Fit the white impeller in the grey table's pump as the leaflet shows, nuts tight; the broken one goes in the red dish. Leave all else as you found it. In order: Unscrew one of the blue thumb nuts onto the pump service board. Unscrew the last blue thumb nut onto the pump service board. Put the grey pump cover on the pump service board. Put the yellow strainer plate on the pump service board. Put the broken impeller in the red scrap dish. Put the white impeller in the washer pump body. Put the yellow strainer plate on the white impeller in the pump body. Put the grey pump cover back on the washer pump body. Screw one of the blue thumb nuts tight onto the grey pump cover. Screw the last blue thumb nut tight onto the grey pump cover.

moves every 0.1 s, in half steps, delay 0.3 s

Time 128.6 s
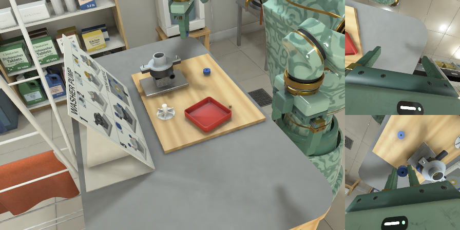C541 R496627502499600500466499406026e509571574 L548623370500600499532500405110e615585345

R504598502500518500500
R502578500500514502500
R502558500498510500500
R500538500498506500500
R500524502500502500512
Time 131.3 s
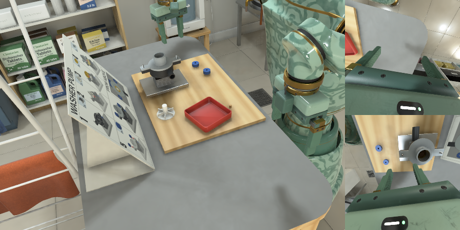C541 R478622487501600500411501455058e501568553 L548623369500600499532499405110e614585345

R488524492500508502500
R496516498
hold
hold
hold
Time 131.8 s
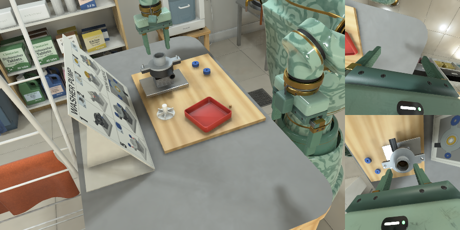C541 R469627480500600500406501466057e498571546 L548623369500600499531499405110e614585345

hold
R500508500500502500500
R502520498
R502530500
R502532500
R500528500
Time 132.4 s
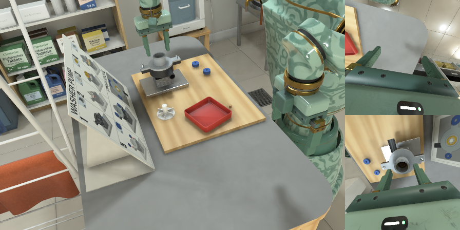C541 R469628480500600500406500467057e498573546 L548623369500600499532500405110e614585345

R500522500
hold
R502504502
hold
R500498500500502500460
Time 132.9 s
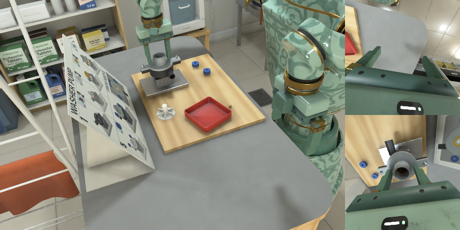C541 R469636479500600500406500467057e497576546 L548623369500600499532500405110e614585345

R500498500500502500460
R502498500500500500460
R500498500500500500490
R500498500500500500490
R500498500500500500490
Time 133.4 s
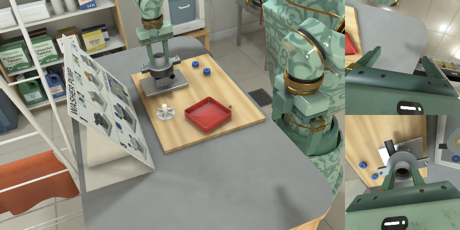C541 R469636479500600500405500468041e497576546 L548623369500600499532500405110e614585345

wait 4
R500486500
R502472500
R506454500500506502500
R514446497500514502500
R534456491500522500500
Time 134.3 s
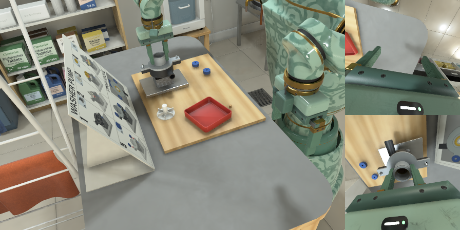C541 R469634479501600500405501468041e497575546 L548623369500600499532499405110e614585345

R559476484500530498500
R581490477500534500500
R595496474500536500500
R603500472500538498500
R603504472500540498500
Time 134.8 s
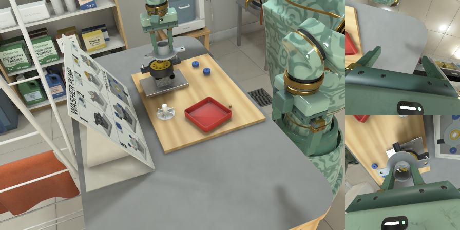C541 R478624477500600500401500486041e499570546 L548623369500600499532499405110e614585345

R595520474502544500500
R585540475502548500500
R565564482500548498500
R542584490498546498500
R520598495498544500500
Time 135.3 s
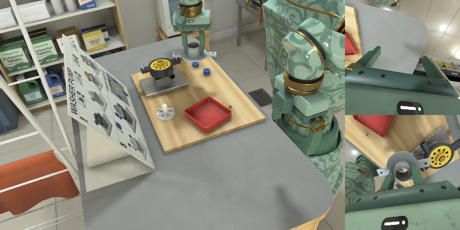C541 R504627469499600500403499524041e498571540 L548623369500600499532499405110e614585345

R508596498500540500500e484554487
R502578500500530500500
R502556500500520500500
R502538500500510500500
R500524502500504500517
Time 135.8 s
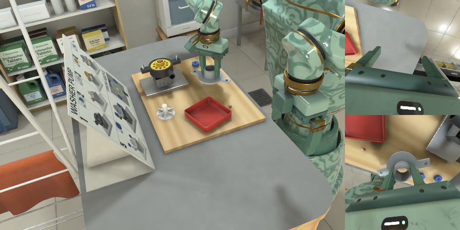C541 R512650467500600500420500560041e494585536 L548623369500600499532499405110e614585345

R500510502
hold
hold
R500500500
hold
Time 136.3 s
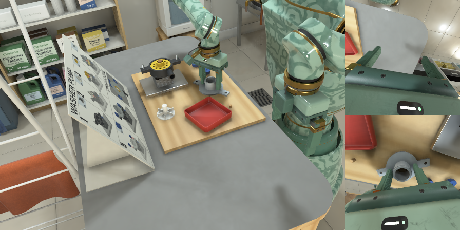C541 R512658467501600500425500566058e493589536 L548623369500600499532500405110e614585345

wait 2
R502486500
R502472500
R502448500
R500428502
R498412502
